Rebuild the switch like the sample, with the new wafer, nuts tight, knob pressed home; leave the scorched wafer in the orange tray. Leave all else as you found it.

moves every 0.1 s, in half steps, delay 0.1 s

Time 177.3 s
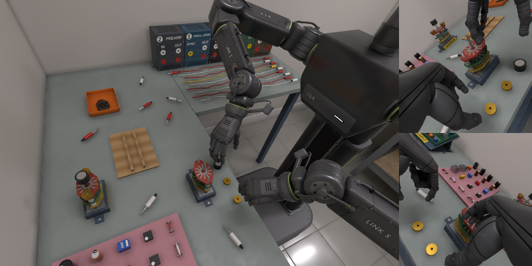C547 R535618343518597484434500425061t513502605i518576605m504576605r489577602l478576591e529549437 L549627316501597524600500498024t513486605i513436606m505463563r492466555l482468550e633590262

R515590506 L502550499
R508590502 L503542501
R505576504 L501530502
R502546503 L501518502
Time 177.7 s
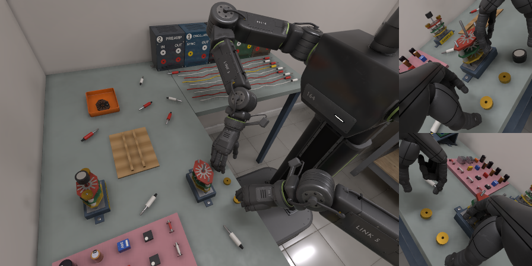C547 R537634343519597484434500424061t513502605i518576605m504576605r489577602l478576591e527561436 L549636316501597524600499498024t513486605i513436606m505463563r492466555l482468550e635594263

hold
hold
R503500501
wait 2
Ri499501500
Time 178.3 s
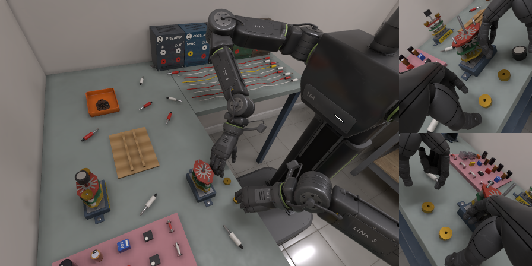C547 R537637344519597484434500425061t513502605i518576605m504576605r489577602l478576591e527564436 L549637316501597524600500498024t513486605i513436606m505463563r492466555l482468550e635594263

Rt500497500i498504500m500489497r500494499l499501500
Rt500493500i497509500m500471485r501474491l501486502
Rt500490499i496511499m501466469r502459472l504463491
Rt500491499i497508499m502474462r502466459l506457470
Rt500494499i498504499r502484467l503474458
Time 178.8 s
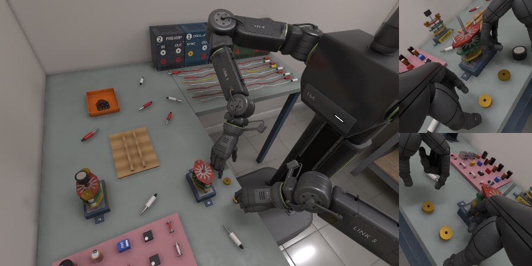C547 R537637344519597484434500425058t513495604i515585605m504548590r490550592l479558593e527564436 L549637316501597524600500498024t513486605i513436606m505463563r492466555l482468550e635594263

Rl501494469
Rm500499496l499502487
Rr500500496l500501496
R502502499500498500500t500505501i500495501 L500502504
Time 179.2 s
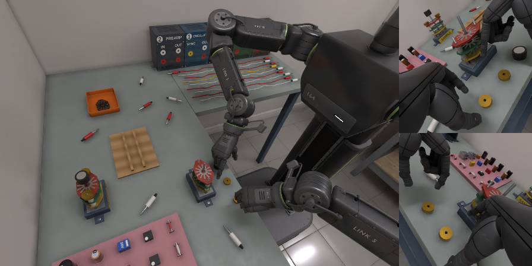C547 R537637344519597484434500425060t513490603i513589604m505536563r492534559l482533552e527564436 L549637316501597524600500498024t513486605i513436606m505463563r492466555l482468550e635594263

R503506494t500511501i500490501 L498506508
R505512488t500512501i500487501 L495512512
R506516485t500512500i500487500 L493516516501498502500
R506518483t500511500i500487500 L492520518
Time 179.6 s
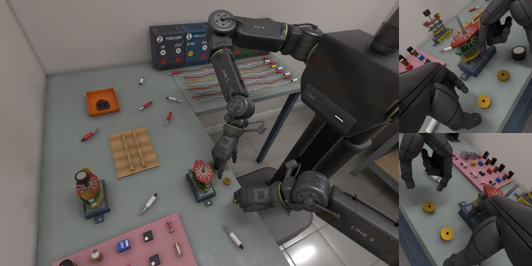C547 R538638342519597484435501424043t513501605i513577605m505536562r492534556l482533550e527565434 L548638318501597524600500498024t513486605i513436606m505463563r492466555l482468550e633596264

R508520482t500508500i500497500 L492520518
R507520484t500507500i500493500r500500499 L494520517
R507522487499500503500t500501500i500498500 L494520515
R504522491t500503500i500496500 L495522512
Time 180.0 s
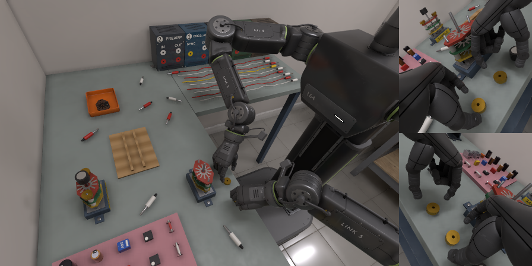C547 R539641339519597485435501424030t513510605i513569605m505536562r492534556l482533550e526568431 L547641320500597524600500499024t513486605i513436606m505463563r492466555l482468550e632598265

R504522495t500503500i500496500e500512484 L498522508
R503520496t501512498i501488498m500500498r500501498l500500499e500512488 L500522504
R502518499t500501500i500499500m500501500r500500501l501500500 L501518502
R501514502t500499500i500503500m500500501r500500501 L501514502
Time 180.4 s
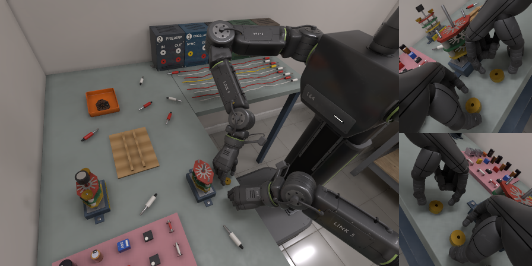C547 R539645338518597484435500424021t513515604i513561605m505536562r492534555l482533550e526570428 L546645321500597524600500499024t513486605i513436606m505463563r492466555l482468550e631601266

R501514502i499506501m500500501l500500501 L501514502
R501510502 L501512502
hold
hold
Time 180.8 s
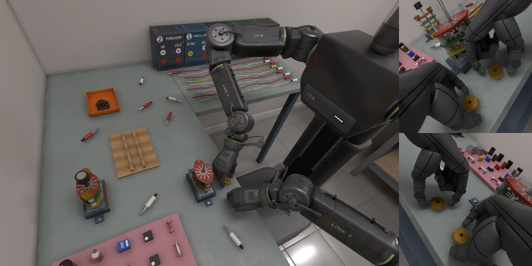C547 R539648338518597484435500424023t513514604i513564605m505536562r492534556l482533550e527573428 L546648321500597524600500499024t513486605i513436606m505463563r492466555l482468550e631602267

hold
hold
Rt500505500i500495500 Lt500494500i500507500
hold
Rt500505500i500495500 Lt500494500i500507500
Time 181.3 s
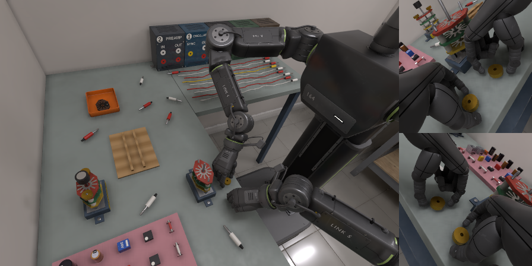C547 R539648338518597484435500424018t513518604i513561605m505536562r492534556l482533550e527573428 L546648321500597524600500499018t513482605i513440606m505463563r492466555l482468550e631602267

Rt500504500i500495500 Lt500495500i500507500
Rt500504500i500495500 Lt500496500i500507500
Ri500495500 Lt500496500i501508500
Rt500504500i500494500 Lt500497499i500505498
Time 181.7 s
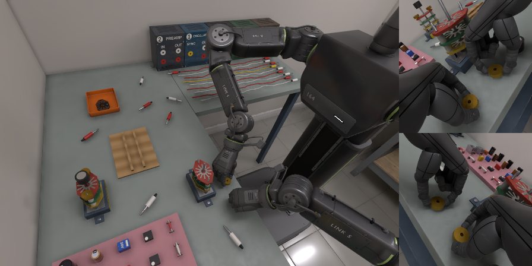C547 R539648338518597484435500424012t513521604i513557606m505536562r492534556l482533550e527573428 L546648321500597524600500499012t513479605i513446606m505463563r492466555l482468550e631602267

Rt500504500i500498500 Lt501493498i501507497m500500498r500500498l500499498
Rt500503499i501496499l500500499 Lm500500497l501500498
Rt500506498i501494498m500500498r500500498l501500498 Lt501491498i501507498r500500497l501500498
R501486502i501493498m500500497 L501484502t500492499m500500497l500500498
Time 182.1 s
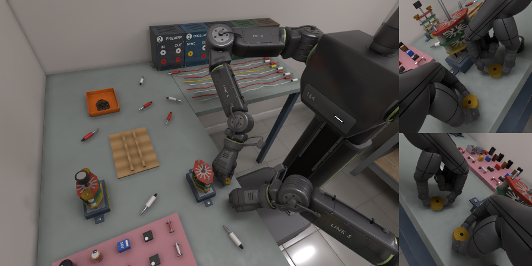C547 R539648338518597484435500424011t513522605i513555606m505536562r492534555l482533550e527573428 L546648321500597524600500499011t513479604i513447605m505463561r492466553l482467548e631602267

R501462502t500507498i500493498r500500497l501500498 L502460503
R501428502t500507499m500500497l500500498e499444507 L503428501i501508498m500500497r500499498l500499498e495486496
R504396503r500500498l500500498e501418511 L504396503e487456485
R500382504m500500497r500500498 L501382502e480446484
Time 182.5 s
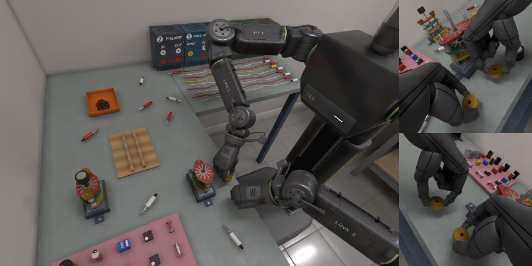C547 R539640338518597484435499424010t513522604i513554605m505537559r492534552l482533547e526569429 L546641321500597524600500499011t512479605i513447606m505463558r492466551l482467546e631601266

R496388505 L496386505e472446486
R484408509 L484406512
R468430516r500501499l500501499 L469430518
R448454527 L450454526
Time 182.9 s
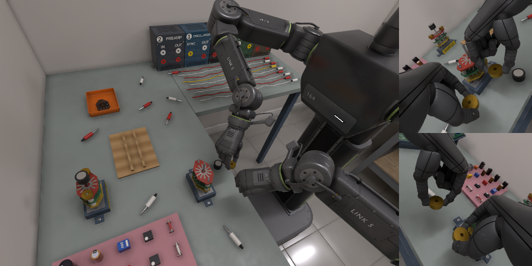C547 R536621339518597484435499424010t513522605i513554605m505537556r492534551l482533546e528553433 L543621322500597524600500499011t512479605i513447606m505463557r492466551l482466546e625591264

R430476535 L430476535
R417492533 L420490534
R413500521 L416500522
R420504504e499500494 L422502505
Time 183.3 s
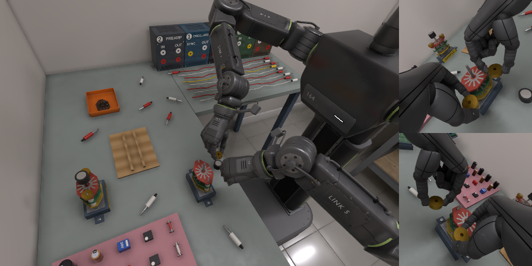C547 R525618343518597484435500424010t513522605i513554605m505537556r492534550l482534545e529550439 L532619327501597525600500499011t512479605i513447606m505463557r492466551l482466546e615592268

R431504488e497498474 L431504488
R450502485e497500474 L450504485
R474500490 L473504488
hold
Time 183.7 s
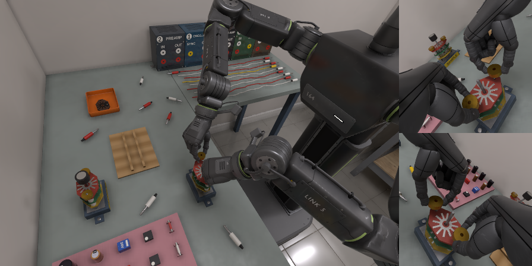C547 R513619341518597484435500424010t513522605i513554605m505537556r492534550l482534545e529550437 L521619325501597525600500499011t512479605i513447606m505463557r492466551l482466546e607592273

hold
R503498501
hold
hold
hold
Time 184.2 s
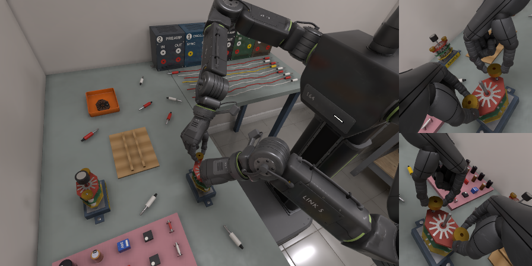C547 R513619341518597484435500424010t513522605i513554605m505537556r492534550l482534545e529550436 L520620325500597524600500499011t512479605i513447606m505463557r492466551l482466546e606592274

R503500501 L502498499
R504500500
hold
Lt502492498i501507499m500500499r500499499
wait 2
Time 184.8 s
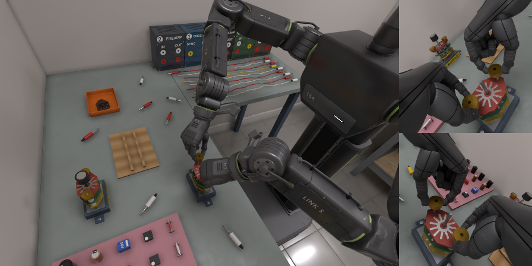C547 R513619341518597484435500424010t513522605i513554605m505537556r492534550l482534545e529551436 L520620324500597524600500499011t512479605i513447606m505463557r492465550l482466545e606592273

hold
R503506501503500501500 L503506501500500504500
R500512500505500502500 L502514499499500507500
R500520500 L502522499499500507500
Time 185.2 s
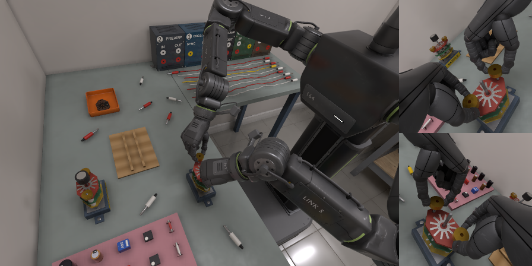C547 R513620341518597484435500424010t513522605i513554605m505537556r492534550l482534545e529551436 L520620324499597524600501499011t514478605i513446606m505463556r492465550l482466545e606592273

R502522499 L502524499
R503516501501500502500
L501508502t499493498i501509497
hold
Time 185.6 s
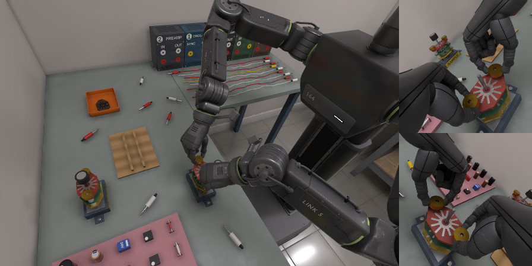C547 R513623341517598487435501424010t512522605i513554605m505537556r492534550l482534545e528552434 L520624324496597524600504499011t514478605i513446606m505463556r492465550l482466545e608594273

hold
hold
R504502503497502506500t501505499i501495499 L505500502498498505500t500494499i501506499
R505504504491502512500t500502500i500498500 L508502502495498512500t500498500i500502500
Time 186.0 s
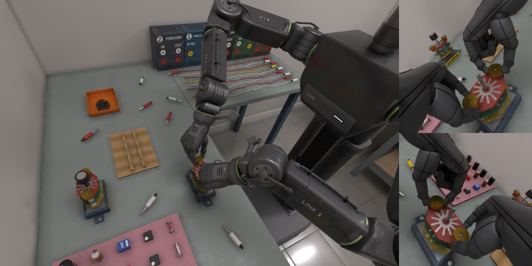C547 R513623341517598487435501424010t512523605i513554605m505537556r492534550l482534545e528552434 L520624324496597524600504499011t513478604i513447606m505463556r492465550l482466545e608594273

R508504507488504516500t500499500i500501500 L511504503494496517500t500501500i500499500
R510506506487504519500i500501500 L511506503493496520500t500502500
R510504506486504520500t500497500i500501500 L511506503493496520500t500503500i500500499
R510504506486504520500t500497500i500501500e499536526 L511504503493496520500t500504500i500499499
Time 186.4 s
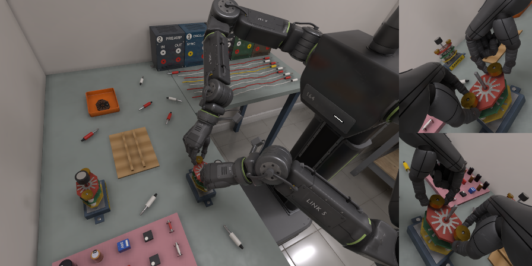C547 R513624341507598480434490426012t513522605i512557606m505537556r492534550l482534545e528555438 L521625324486597520599514501013t513479604i512443606m505463556r492465550l482466545e611596273

R510504506486504520500t500494500i500505499m500500501r500500501l500500501e498538522 L509502504493496520500t500506500i500495499m500500501r500500501l500500501e516510496
R509504508487504519500t500490500i500511499m500499503r500500502l500499502 L513502507494496517500t500511500i501489499m500501503l500501502
R505502525t500490500i501512499m500500505r500499504 L523502517t500511500i501486499m500500504r499500503
R504500544i500508500l500499502 L536500528t499506500i500492499m500500505l500501502
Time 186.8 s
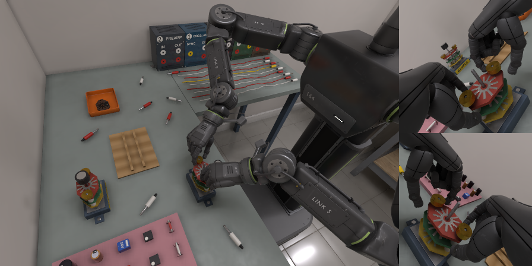C547 R514625343495596472434476429027t512512605i512568605m505536559r492534552l482533547e528563443 L522625325475596515597525503029t513489604i513432605m505464558r492465551l482467547e614599272

R514498549t500497500i500502500m500501503 L546500525i500498500
R526498543i500498500r499500501l500500501 L549498509t500499500i500502500r500500502l500500501
R538500522r499500501l500500501 L541500488t500499500m500500501l500500502
R543498503500500500500l500500501 L531500469i499504500
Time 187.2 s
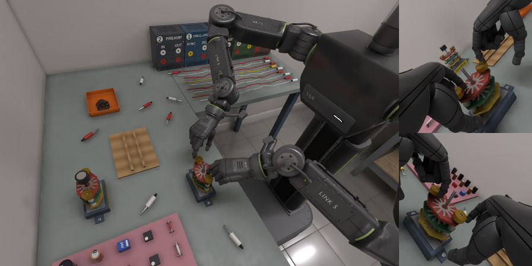C547 R517625351495596471434475429032t512509605i512571605m505537562r491533555l482533549e529564451 L530626328474595515597526503032t513491604i514429605m505464562r491465554l482467549e619600271

R539498480i501496501l500500501e494502481 L511498459r500501501
R530500464i502496501e490502462 L494500453
R509500456i502499501e489500456 L476500465
R488502463i501501500e491496464 L466500485i498496500r500501501
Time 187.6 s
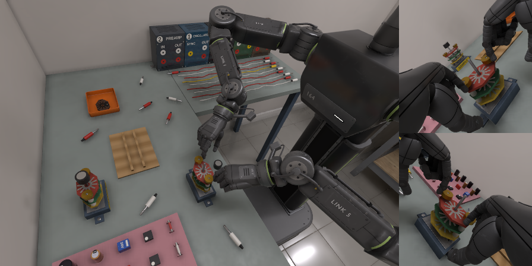C547 R522625347495596471434475429030t512509605i513567606m505537562r491533555l482532549e529565449 L531626323474595515597526502029t513490604i513435605m505464562r491466555l482468550e622599268

R471500482i500503500l501500501 L466498512
R464500504 L476498532i500497500
R467498523 L494498542i501496501
R475498537i498502499 L510498547
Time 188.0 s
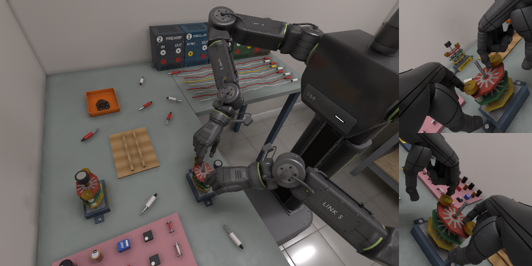C547 R517625343495596471435475429032t512509605i514571606m505537562r491533555l482532550e528564445 L525626323475596515597525504033t513490604i510427605m505464562r491467556l482468550e617599271

R493498545 L526498538i503503501
R515498542i498495499 L538498522i503508501
R534496524i499493500 L540498494i502510500
R542496501i500494500 L532498471i501510500
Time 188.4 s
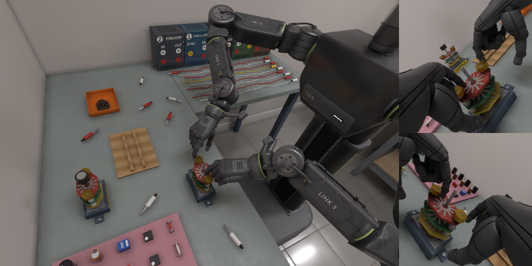C547 R516625350495596471434475429032t512509605i511572605m505537562r491533555l482532550e529564450 L529626329475596515597525503033t513490604i513427606m505464562r491467556l482468550e617601271

R536498478 L511500459i500506499
R526502465i501500501e489498465 L492502457
R506502462i502501501 L476500470i499499500
R488500466i502503501 L468500488i499495500
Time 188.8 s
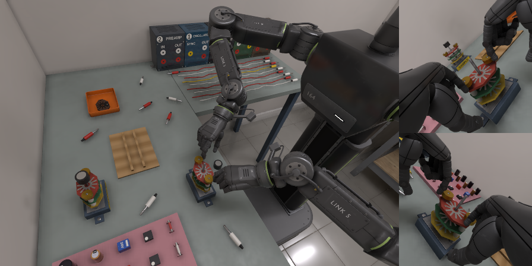C547 R522625347495596471434475429029t512509605i512566605m505537562r491533555l482532550e529565449 L531626322475596515597525503027t513490604i514437605m505464562r491467556l482468550e622599269

R471500482i501504500 L468498513i499494500
R462500501 L474498531i499492500
R464500522i499504500 L491498544i500491501
R474498540 L508498551i501492501e479508512
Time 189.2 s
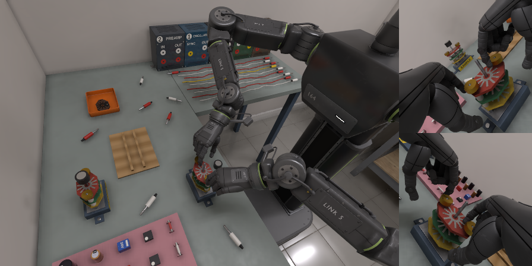C547 R518626343495596471435475429031t512510605i514569606m505537562r491533555l482532550e528564444 L526626322474596515597525504030t513490604i511431605m505464562r491467556l482468550e619599270

R494498547 L528498542i502499501
R516498541i498496500 L540496521i503504501
R535496522i499494500 L539498492i502507500
R541498500i500494500e499500498 L529500470i501507500
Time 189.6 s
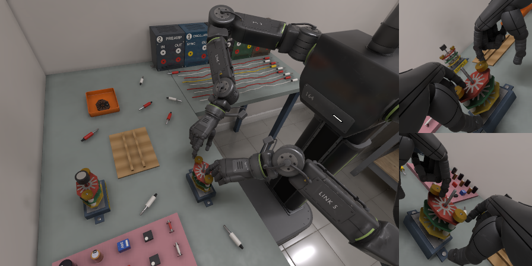C547 R516626350495596471434475429033t512509605i512573606m505537562r491533555l482532550e529564450 L529626329474596515597525503034t513490604i513425606m505464562r491467556l482468550e617600271

R536500478 L510500457i500506500
R528502464i502498500 L492500457
R509502458 L476502465i497501499
R488500463 L466500485i498497499
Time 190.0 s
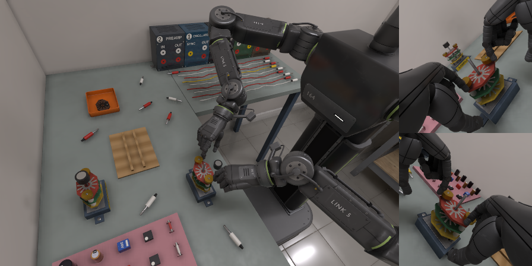C547 R522626346495596471434475429029t512509605i512566605m505537562r491533555l482532550e528565446 L530626322474595515597525502027t513490604i514437605m505464562r491467556l482468550e622598268

R471498482i501503500 L466500510i497494500
R462498501i500503500 L475498533i498491501
R464498522i500505500 L498498549i499490501
R473498538 L517498559i500492500
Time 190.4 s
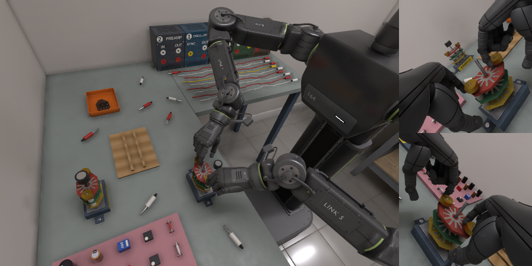C547 R518626343495596471435475429030t512509605i515567605m505537562r491533555l482532550e528565444 L526626322474596515597525504031t513490604i511431605m505464562r491467556l482468550e619599270

R493498548i498502500 L510498559i502501500
R516498544i498497500e509496532 L492496543i503508501
R534498524i498494500 L472496507i502509501
R540500502i500493500 L460498470
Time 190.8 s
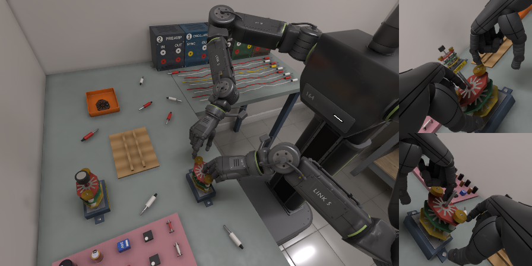C547 R516625350495596471434475429033t512509605i512574605m505537562r491533555l482532550e529564450 L525626331475596515597525503032t513490604i512428605m505464562r491467556l482468550e615601273

R537500479i501494500 L472500447i501502500e504480486
R529500465i502497500 L491500439i500501500
R510500460 L515498450
R491500464i501503500 L531498469
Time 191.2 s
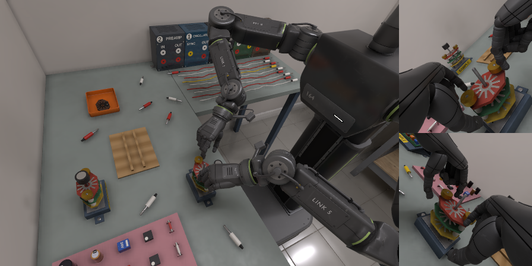C547 R521626347495596471434475429029t512509605i512565605m505537562r491533555l482532550e529565449 L521626323475596515597525503030t513490604i513431605m505464562r491467556l482468550e615599272

R473498481i501504500 L526500506
R464498497i500507501 L513500532
R469498506i499508501 L502500536
R480500509i498508500
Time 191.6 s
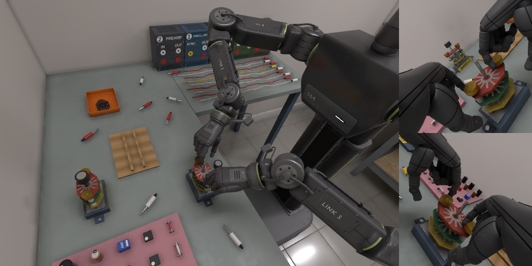C547 R518626343495596471434475429029t512509605i515566606m505537562r491533555l482532550e528565444 L525626322474595515597526503031t513490604i511429605m505464562r491467556l482468550e618599270

hold
Li502504500
Ri499498500
Ri499497500 Li502505500
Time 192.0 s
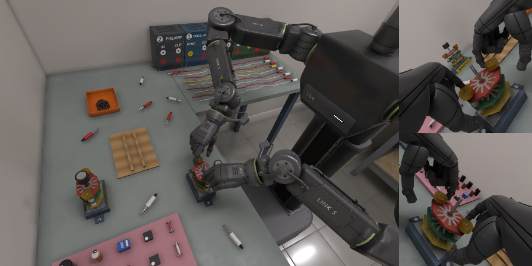C547 R516626344495596471434475429033t512510605i513574605m505537562r491533555l482532550e528565445 L524626325474596515597525503032t513490604i512428605m505464562r491467556l482468550e617600271

Ri499496500 Li502506500
R500498504i500495500 L506498506i502507500
R496498518i500495500 L510498517
R494496531i500494500 L520498528i502508500
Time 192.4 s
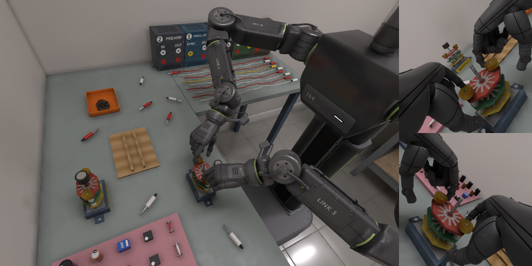C547 R516626344495596471434475429033t512509605i512573605m505537562r491533555l482532550e528565445 L525626325475596515597525503032t513490604i513428605m505464562r491467556l482468550e617600271

R505496538i500493500e509496532 L531498526
R518496536e508494530 L541496516i501510500
R535498522i501491500e504498516 L539498492i499510500
R541498500 L530498472i499504500
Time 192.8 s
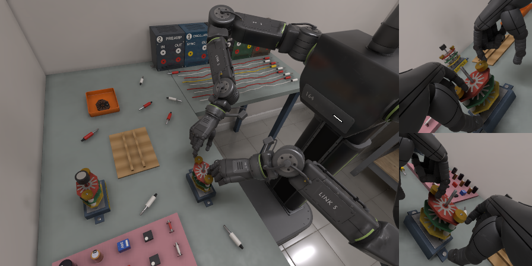C547 R516625350495596471434475429030t512509605i511568605m505537562r491533555l482532550e529564450 L529626328474596515597525503029t513490604i514434605m505464562r491467556l482468550e617601271

R537502479i501500500 L510502460i499497500
R524500466i500503500 L491500459i499495500
R505500465i500504500 L475500473i499495500
R488500470 L467498491
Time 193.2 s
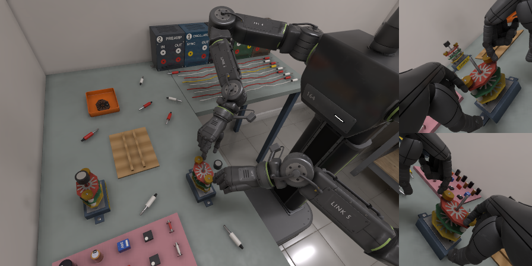C547 R522626347495596471434475429029t512509605i513566605m505537562r491533555l482532550e529565448 L531626322475596515597525503028t513490604i513436605m505464562r491467556l482468550e622599268

R472498483 L467498511i499493500
R461498499i500505501 L474498531i499492500
R462500522 L490498543i500491500
R471500539i498506500 L506498552i502493500
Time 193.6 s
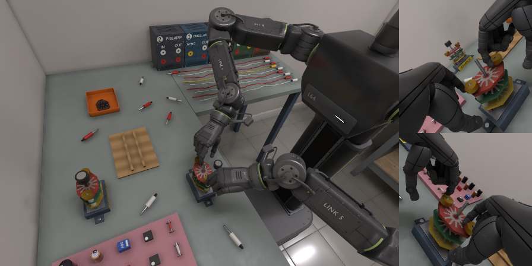C547 R517626343495596471435475428031t512509605i514570606m505537562r491533555l482532550e528565445 L526626323474595515597525504032t513490604i510427605m505464562r491467556l482468550e618600271

R493498548e509494536 L525498541e497506504
R516496541 L538498522i503505501e514500492
R535496522i499495500 L540498494i502507501e527492483
R541498500i500495500 L530498472i500507501
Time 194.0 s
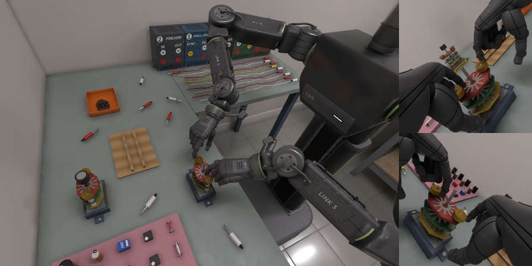C547 R517626351495595471434475429032t512509605i511573605m505537562r491533555l482532550e529564451 L530626328474596515597526503033t513490604i514427605m505464562r491467556l482468550e619600270

R536500478i500496500 L511500459i500506500
R528500464i502496500 L492500457
R508502457 L475502464
R488500463 L465500483i498497500
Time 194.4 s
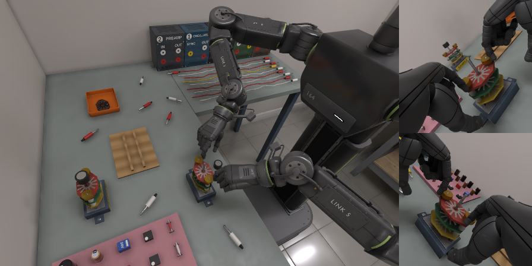C547 R522625347495596471434475429030t512509605i512567605m505537562r491533555l482532550e529565448 L531626323474596515597525502028t513490604i515437605m505464562r491467556l482468550e622599268

R471500482i501503501 L465500508i497493500
R463498503i500503500 L475500533i497491500
R464498522 L498500549i498491500
R473498538i498504500e508492530 L517498559i500492500
